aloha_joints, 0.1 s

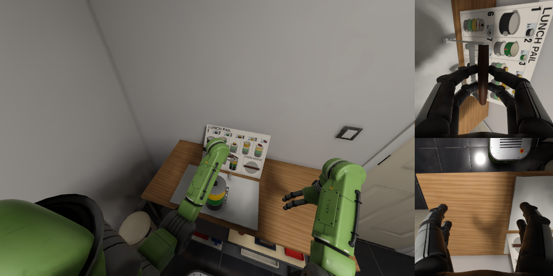R joints 14 -24 95 43 118 151 14, 468 -294 218, 0 0 -100, 0 100 0, 126, tips 18 -74 147, 18 74 147, -18 74 147, -18 -74 147. L joints -14 0 46 78 23 -102 -137, 649 94 241, 64 -1 -77, 77 -1 64, 13, tips 19 13 146, 18 -16 146, -18 -15 146, -18 13 146. Torso joints 827. Base. Camera 115 24 823, 72 22 -65, 29 -96 0
[-0.244, -0.004, 0.801, 1.369, 0.407, -1.785, -2.393, 0.10, 0.019, 0.013, 0.146, 0.018, -0.016, 0.146, -0.018, -0.015, 0.146, -0.018, 0.013, 0.146, 0.244, -0.414, 1.660, 0.742, 2.051, 2.631, 0.237, 1.00, 0.018, -0.074, 0.147, 0.018, 0.074, 0.147, -0.018, 0.074, 0.147, -0.018, -0.074, 0.147, 0.827, 0.000, 0.000, 0.000]

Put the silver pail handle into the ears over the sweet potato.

[-0.248, 0.010, 0.889, 1.372, 0.466, -1.920, -2.342, 0.00, 0.019, -0.018, 0.126, 0.018, 0.027, 0.116, -0.018, 0.031, 0.114, -0.018, -0.030, 0.116, 0.244, -0.416, 1.661, 0.743, 2.051, 2.631, 0.236, 1.00, 0.018, -0.074, 0.147, 0.018, 0.074, 0.147, -0.018, 0.074, 0.147, -0.018, -0.074, 0.147, 0.827, 0.000, 0.000, 0.000]
